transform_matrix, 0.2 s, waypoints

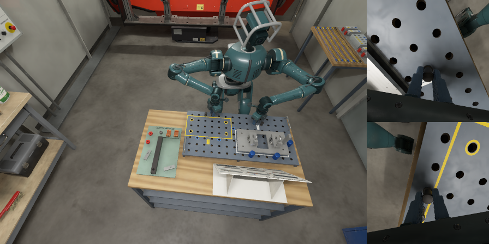R 319 -232 885, 0 0 -100, 92 40 0, 19. L 403 62 884, 0 0 -100, -62 78 0, 19. Base. Camera 1113 -424 1915, -57 -2 -82, 0 100 -3
right matrix: -0.400 0.917 0.000 0.319 0.917 0.400 -0.001 -0.232 -0.001 -0.001 -1.000 0.885; gripper: 0.019
left matrix: -0.781 -0.625 0.000 0.403 -0.625 0.781 0.004 0.062 -0.002 0.004 -1.000 0.884; gripper: 0.019
base: 0.000 0.000 0.000

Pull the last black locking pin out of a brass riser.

right matrix: -0.398 0.917 0.000 0.319 0.917 0.398 -0.001 -0.232 -0.001 0.000 -1.000 0.879; gripper: 0.000
left matrix: -0.781 -0.624 0.000 0.403 -0.624 0.781 0.003 0.062 -0.002 0.002 -1.000 0.878; gripper: 0.000
